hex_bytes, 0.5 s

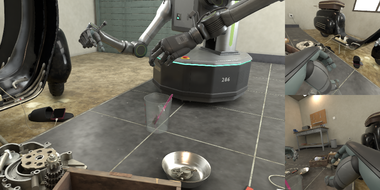R -221 159 1137, 53 57 -63, -44 -45 -77, 27, tips 18 24 148, 18 87 149, 8 52 88, -11 48 78, -26 46 71. L 66 179 890, -41 74 53, 83 5 56, 36, tips 18 -29 148, 28 -82 149, 7 -83 149, -12 -48 78, -25 -46 71. Camera 485, 0 34 94, 100 -1 0

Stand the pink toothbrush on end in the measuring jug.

done
